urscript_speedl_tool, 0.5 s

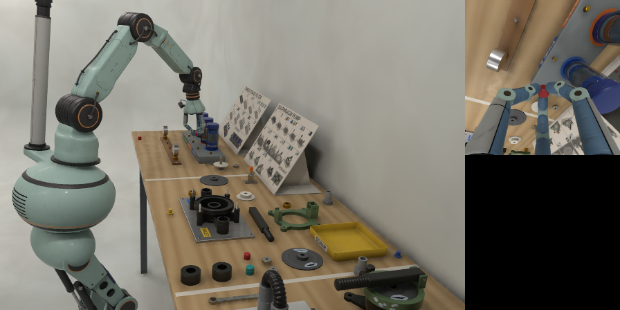R -133 513 1934, 12 99 2, 95 -13 27, 12, tips 0 -12 146, 13 7 146, -13 9 146. Base. Camera 641, 2 30 95, 100 -5 0

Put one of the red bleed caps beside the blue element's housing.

speedl(in_tool([0.082, 0.013, 0.096, -0.02, 0.00, 0.00]), a=5)
rq_move(254)
set_thumb([0.000, 0.000, 0.000])
set_index([0.000, 0.000, 0.000])
set_middle([0.000, 0.000, 0.000])
set_base([0.000, 0.000, 0.000])
